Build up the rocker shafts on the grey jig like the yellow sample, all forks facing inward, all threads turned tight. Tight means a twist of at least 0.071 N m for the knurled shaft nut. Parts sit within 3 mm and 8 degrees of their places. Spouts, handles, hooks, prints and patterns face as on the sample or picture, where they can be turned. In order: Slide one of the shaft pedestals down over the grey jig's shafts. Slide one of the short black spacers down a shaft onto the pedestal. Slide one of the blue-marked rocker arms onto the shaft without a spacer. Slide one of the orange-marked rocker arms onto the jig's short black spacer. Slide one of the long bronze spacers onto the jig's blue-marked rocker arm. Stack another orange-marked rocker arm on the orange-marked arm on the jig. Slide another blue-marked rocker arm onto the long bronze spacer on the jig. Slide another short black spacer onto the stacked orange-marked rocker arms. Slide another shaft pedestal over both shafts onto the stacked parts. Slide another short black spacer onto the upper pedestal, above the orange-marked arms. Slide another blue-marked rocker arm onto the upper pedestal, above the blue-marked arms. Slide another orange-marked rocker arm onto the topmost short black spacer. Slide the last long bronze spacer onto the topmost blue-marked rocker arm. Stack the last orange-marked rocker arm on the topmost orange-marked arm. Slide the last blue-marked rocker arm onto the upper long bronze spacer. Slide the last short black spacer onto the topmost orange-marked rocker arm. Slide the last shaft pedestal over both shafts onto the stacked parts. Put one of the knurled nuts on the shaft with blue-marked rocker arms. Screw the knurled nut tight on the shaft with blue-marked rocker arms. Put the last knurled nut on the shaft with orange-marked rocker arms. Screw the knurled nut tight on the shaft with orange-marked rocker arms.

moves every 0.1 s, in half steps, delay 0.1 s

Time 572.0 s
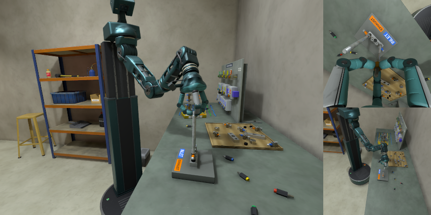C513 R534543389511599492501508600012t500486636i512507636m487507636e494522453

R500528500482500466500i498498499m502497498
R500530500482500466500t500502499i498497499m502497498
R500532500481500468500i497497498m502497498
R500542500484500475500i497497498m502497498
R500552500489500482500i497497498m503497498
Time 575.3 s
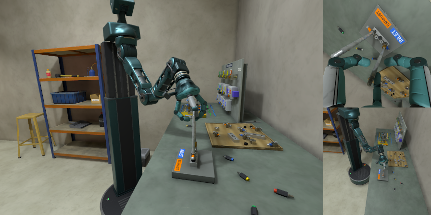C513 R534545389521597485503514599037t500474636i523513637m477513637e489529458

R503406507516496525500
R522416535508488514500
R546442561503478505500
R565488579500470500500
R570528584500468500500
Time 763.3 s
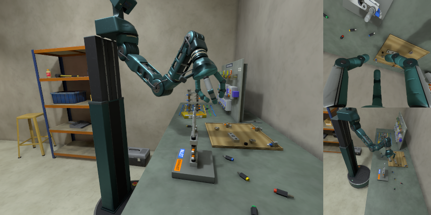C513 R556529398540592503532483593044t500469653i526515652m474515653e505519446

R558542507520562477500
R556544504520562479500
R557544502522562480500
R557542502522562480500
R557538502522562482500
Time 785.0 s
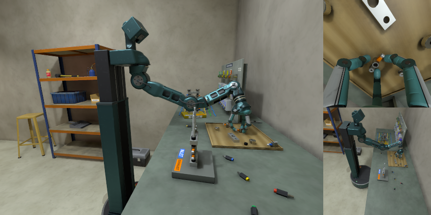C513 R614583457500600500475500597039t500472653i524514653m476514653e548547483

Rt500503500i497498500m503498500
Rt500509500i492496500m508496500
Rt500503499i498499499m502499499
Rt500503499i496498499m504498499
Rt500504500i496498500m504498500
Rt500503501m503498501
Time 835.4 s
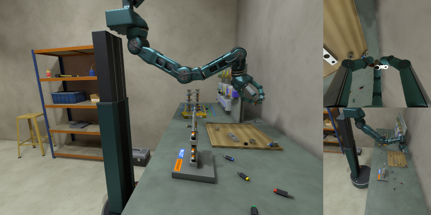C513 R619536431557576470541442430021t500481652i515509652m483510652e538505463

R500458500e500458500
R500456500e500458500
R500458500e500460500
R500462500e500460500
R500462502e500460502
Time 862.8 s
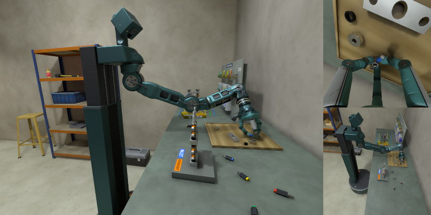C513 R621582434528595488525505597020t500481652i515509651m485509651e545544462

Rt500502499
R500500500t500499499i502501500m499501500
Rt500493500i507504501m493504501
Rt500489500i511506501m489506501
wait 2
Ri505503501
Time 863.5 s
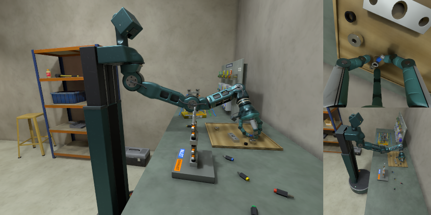C513 R621582434528595488525505597039t500471652i523513652m476514652e545544462

R500500500
Ri504502501
R500500500i504502501
R500498500i504502501
R500496500i504502501
R500496500
R500490500i502501501
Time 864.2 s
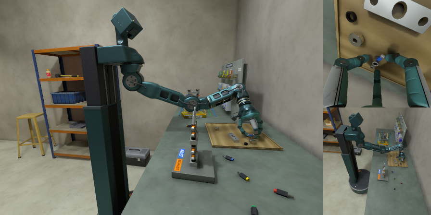C513 R621582434528595488525505597045t500470652i528516652m474515653e545544462

R500484500i499499500
R500474500
R502468500
R502460500
R500460500i499499500
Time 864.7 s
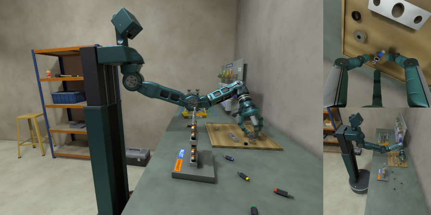C513 R621576434528595488525505597046t500470652i528516653m474515653e546541462

R500474500
hold
hold
hold
hold
R498502500
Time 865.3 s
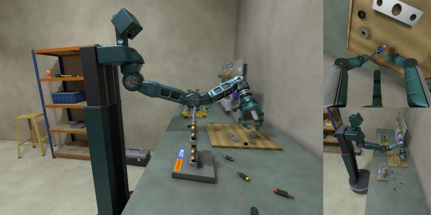C513 R621571434528595488525505597045t500470652i527515653m474515653e547539462

R498502498
hold
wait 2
Rt500497502i502501501m497501501
Rt500484504i513508503m486508503
Rt500465505i530517504m470517504
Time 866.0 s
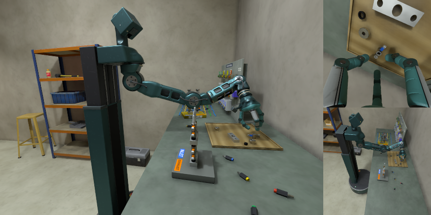C513 R621571434528595488525505597054t500464654i530517654m470517654e547539461

Rt500456500i539523500m461523500
Rt500465496i533519496m467519496
Rt500479495
hold
hold
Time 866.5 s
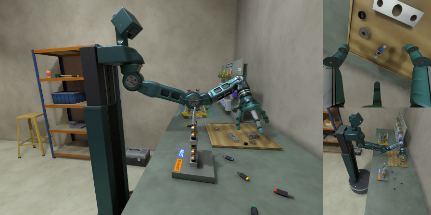C513 R621571434528595488525505597148t500416653i571541653m428541653e547539461

hold
R509494496506512487500t500512500i496498500m504497500
R520486489511524474500t500515500i491495500m509495500
R529480485515532464500i490494500m510494500
R534478482518538457500t500506500i491495500m510494500
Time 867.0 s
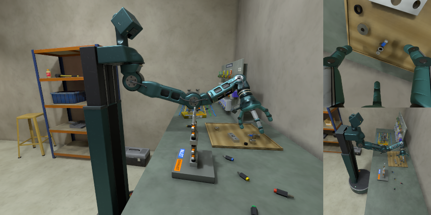C513 R624569433539591489537496593133t500428653i566538653m434538653e546539460

R534482482520544455500t500504500i491495500m510494500
R532488481522546457500t500504500i490494500m510494500
R526488482522548459500t500505500i490494500m510494500
R519486483523548462500t500506500i490494500m510494500
R513482484525550464500t500508500i490494500m510494500
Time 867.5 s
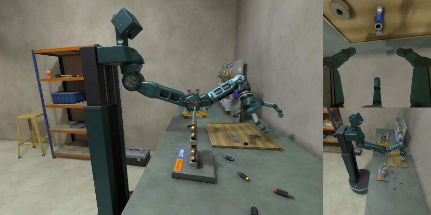C513 R633564428566573482563459567105t500436653i551529653m449529653e545541457

R506480487526550468500t500508500i490494500m510494500
R504480489528550471500t500508500i490494497m510494496
R504480491532550471500t500508500i490494492m510494491
R501482492533550474500t500508500i490494488m510494487
R501484494533550474500t500510498i490494487m510494488
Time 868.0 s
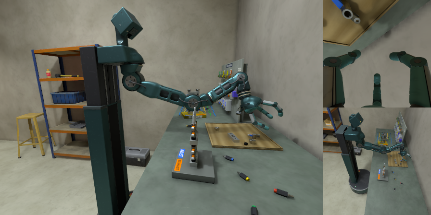C513 R635559424573559466567428519071t500448653i535520647m466520646e545541455

R501486496533550474500t500512492i490494491m509495492
R499490496533550474500t500512489i497498496m503498497
R496494497533550476500t500512487i498499499m502499499
R494500499535552476500t500511491i498499500m502499500
R496504499535552476500t500508497i496498498m503498498
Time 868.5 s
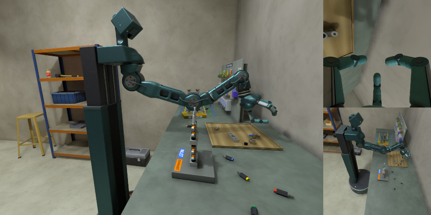C513 R634556423565556448540417461043t500469638i525514637m475514637e546540454

R496508497533550476500t500504501i488493493m512493493
R496510497533550476500t500495501i499500500m501500500
R496512497533552476500t500499498
R494516499535552478500t500502497
R492518501534552480500t500504498
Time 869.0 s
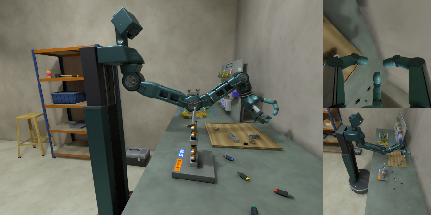C513 R633559422552560439500429430037t500470638i521512636m479512636e545541454

R489518502535552484500
R489518504537552486500
R487518506539554489500
R484518509538552491500
R483516513540550493500
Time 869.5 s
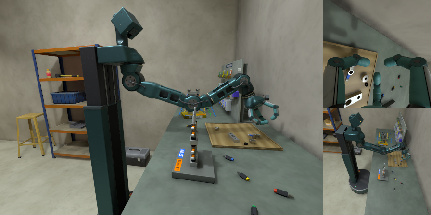C513 R629564423530576442453458422036t500473636i523513636m477513636e545542453

R483514515542550495500
R483510517543550498500
R483510517545548500500
R484508519546548502500
R484510521546546504500
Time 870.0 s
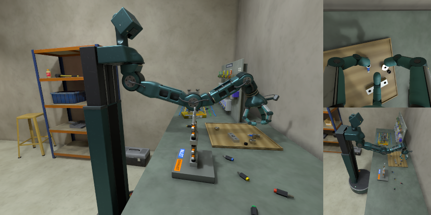C513 R624568429510594467420488442036t500473636i523513636m477513636e545539450

R486516520546546504500
R489524518544544506500
R492544513528528505500
R495558505510510502500
R500542502
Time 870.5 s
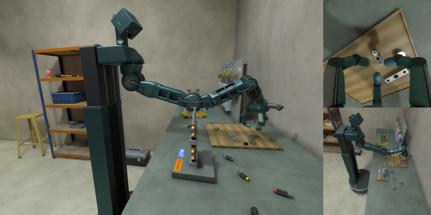C513 R621576434499600500404499471036t500473636i523513636m477513636e544539445

R502514500
hold
hold
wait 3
R498508500
R498516500
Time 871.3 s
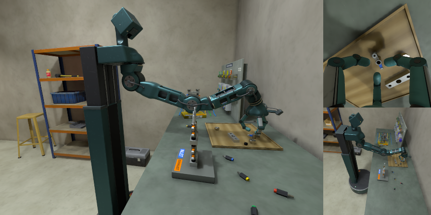C513 R621580434499600500404499471036t500473636i523513636m477513636e543541445

R498522500502498498500
R500524500
R500522500
R498518500
R498510500
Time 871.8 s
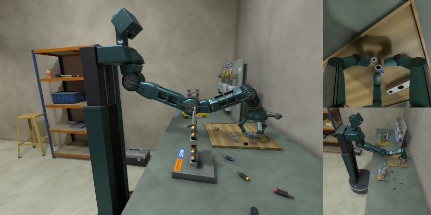C513 R621585434500600501405500470036t500473636i523513636m477513636e542544445

R500502500
hold
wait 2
Rt500503500i498499500m502499500
Rt500509500i493496500m507496500
Rt500512500i490494500m510494500
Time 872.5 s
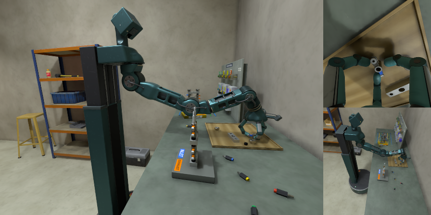C513 R620587434500600501405500470034t500475636i522513636m478513636e542545445

Rt500500499i499499499m501499499
Rt500500499i498499498m502499498
hold
Rt500502500i497498499m503498499
hold
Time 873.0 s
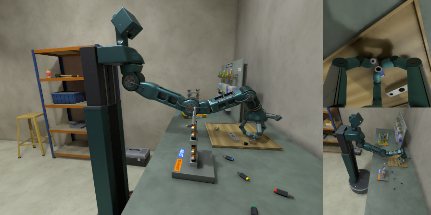C513 R621587434500600501405500470022t500481636i517510636m484509635e542545445

hold
hold
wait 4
R500498500
R500492500
R500480500498498500500
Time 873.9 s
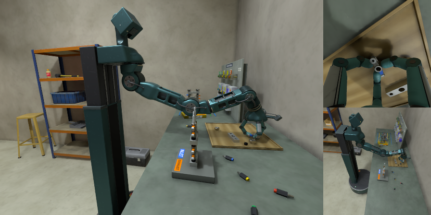C513 R620586434500600501405500470021t500481636i516509636m485509635e542545445

R499454496492490499500
R496434489485476495500
R495446483475462491500
R494468477469452492500
R495478475469446494500
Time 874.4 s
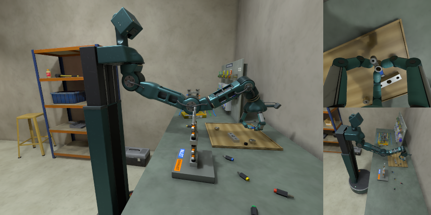C513 R620575431506599487413499450021t500481636i516509636m485509635e543543445

R495478473469446494500
R495478471470446495500
R496476469470444495500
R498474467472444497500
R498478465474444499500
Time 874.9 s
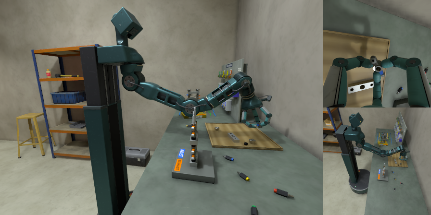C513 R619568422525591467449483416021t500481636i516509636m485509635e541545444

R500484465473442501500
R500494465475444502500
R499502471479452502500
R500506476483462503500
R500504488491478502500
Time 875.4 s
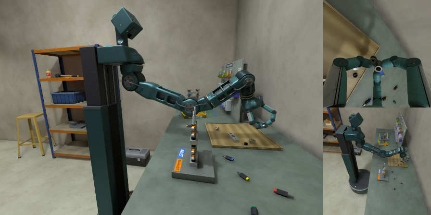C513 R619566414542583464494463407021t500481636i516509636m485509635e540543438

hold
hold
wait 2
R500498498
R500492500e500494500
R500482500e498486500
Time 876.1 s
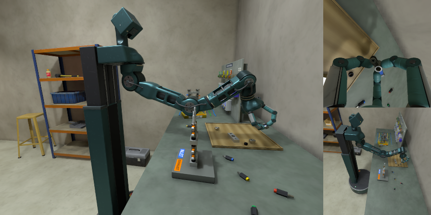C513 R620566413543583464500461408021t500481636i516509636m485509635e540542437

R500474500e498476502
R500466500e498468502
R500460500e498462500
R500454500e500460500
R500456500e500462500
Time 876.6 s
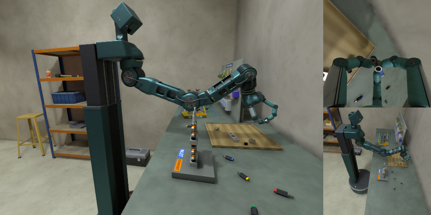C513 R620558413543583464500461408021t500481636i516509636m485509635e540535437

R500462500e500466500
R500470500e498470502
R500468500e498470502
R500468500e498470502
R500468500e498470502
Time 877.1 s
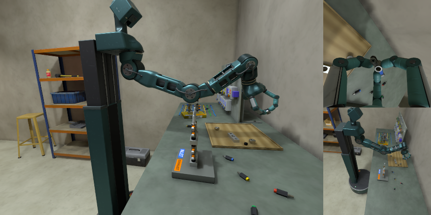C513 R620548413543583464500461408021t500481636i516509636m485509635e541525437

R500470500e498470502
R500468500e498468502
R500464500e498466502
R500466500e498468502
R500464500e498468502
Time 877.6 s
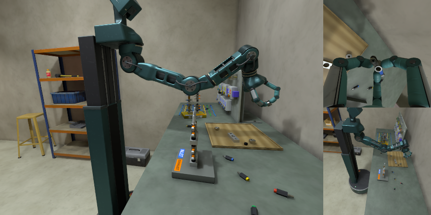C513 R620539412543583464500461408021t500481636i516509636m485509635e541516437

R500466500e498468502
R500464500e498468502
R500470500e496470501
R500464500e498466502
R498464500e498466502
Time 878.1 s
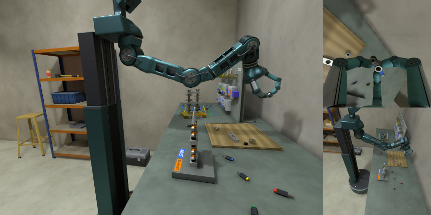C513 R620530412543583464500461408021t500481636i516509636m485509635e541507437

R500464500e498466502
R500464500e500466502
R500466500e500468502
R500470500e498470502
R500468500e498468502
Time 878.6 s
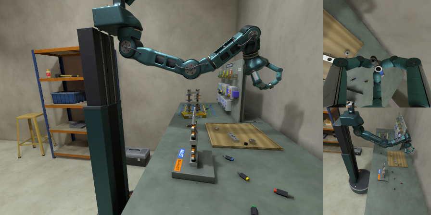C513 R620519412543583464500461408021t500481636i516509636m485509635e541496437

R500464500e498466502
R500464502e498466502
R500464502e498466502
R500464500e498466500
R500466500e498468500
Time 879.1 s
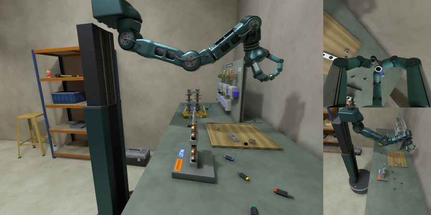C513 R620511413543583464500461408021t500481636i516509636m485509635e541488437

R500466500e498468500
R500468500e498468502
R500462500e498464500
R500464500e498466500
R500466500e498468500
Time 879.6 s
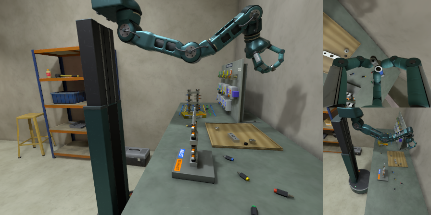C513 R620502413543583464500461408021t500481636i516509636m485509635e541479437

R500470500e496470501
R500476500e493472503
R500486500e495482503
R498494500
hold
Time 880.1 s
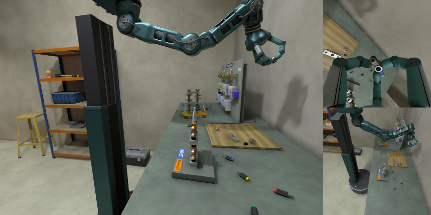C513 R620495413543583464500461408021t500481636i516509636m485509635e540471437

hold
hold
hold
R500524490491484502500
R500552480483466505500
R495572471476454508500
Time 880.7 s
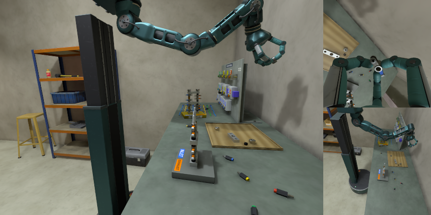C513 R620496412544582464504458409021t500481636i516509636m485509635e540471437

R490582468472444509500
R481580468472440509500
R477574469472440511500
R471564472470440511500
R466556475470438509500
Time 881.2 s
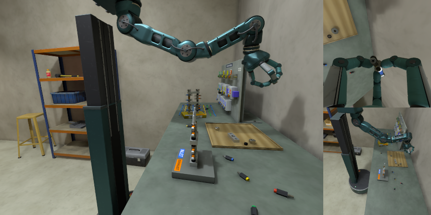C513 R617517403555578470549441436021t500481636i516509636m485509635e535479435

R460550476470438509500
R455542478470440511500
R448534482472440511500
R444524484472440511500
R437516486473438513500
